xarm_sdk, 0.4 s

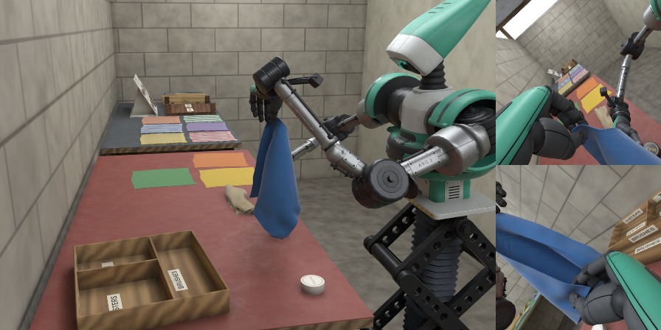R 437 -27 221, -32 94 4, 95 32 1, 0, tips 17 46 121, 22 57 125, 4 55 124, -13 53 122, -28 55 109. L 480 18 402, -6 -42 -91, 13 90 -42, 0, tips 15 -44 122, 22 -57 125, 4 -54 124, -12 -51 122, -27 -52 109. Base. Camera 741 1238 641, -15 -95 -28, -99 16 0
right.set_servo_cartesian([436.7, -27.4, 220.9, 8.2, -87.7, -79.3])
right.set_gripper_position(0)
right.move_thumb(16.5, 46.1, 121.1)
right.move_index(22.0, 57.0, 125.1)
right.move_middle(4.5, 55.3, 123.9)
right.move_ring(-12.6, 52.6, 121.7)
right.move_little(-28.1, 54.9, 109.5)
left.set_servo_cartesian([480.2, 18.5, 402.5, -154.9, 0.0, 171.9])
left.set_gripper_position(0)
left.move_thumb(15.3, -44.1, 122.4)
left.move_index(21.8, -57.2, 125.4)
left.move_middle(4.3, -54.1, 124.3)
left.move_ring(-12.4, -50.7, 121.8)
left.move_little(-27.4, -52.4, 109.0)
base.move(0.0, 0.0, 0.0)

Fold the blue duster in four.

right.set_servo_cartesian([437.7, -38.7, 223.6, -159.9, -88.6, 81.0])
right.move_thumb(18.1, 61.2, 113.9)
right.move_index(20.5, 44.2, 120.0)
right.move_middle(4.7, 51.7, 122.3)
right.move_ring(-12.6, 52.5, 121.7)
right.move_little(-28.0, 54.9, 109.5)
left.set_servo_cartesian([475.9, 27.7, 398.6, -155.7, -1.4, 178.7])
left.move_thumb(17.6, -62.3, 114.2)
left.move_index(20.2, -43.0, 119.7)
left.move_middle(4.6, -49.8, 122.3)
left.move_ring(-12.4, -51.5, 121.8)
left.move_little(-27.3, -52.3, 109.0)
base.move(0.0, 0.1, 0.0)
